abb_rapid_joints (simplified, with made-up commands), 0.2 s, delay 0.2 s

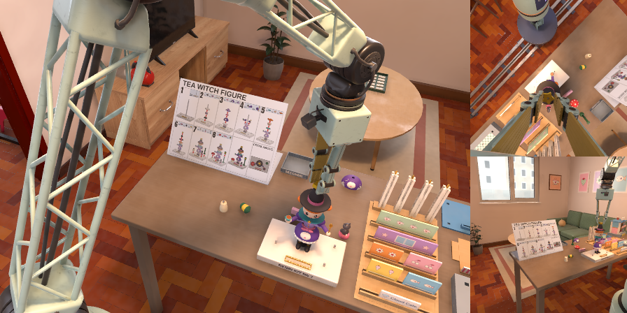R joints 36 19 107 0 55 -162, 569 -384 306, 0 0 -100, 81 59 0, 30. Torso joints 13. Camera -125 -415 956, 70 27 -66, 38 -92 3
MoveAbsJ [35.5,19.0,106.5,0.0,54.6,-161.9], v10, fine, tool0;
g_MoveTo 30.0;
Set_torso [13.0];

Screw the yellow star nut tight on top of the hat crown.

MoveAbsJ [35.4,19.0,106.5,0.0,54.6,-158.7], v10, fine, tool0;
g_MoveTo 21.6;
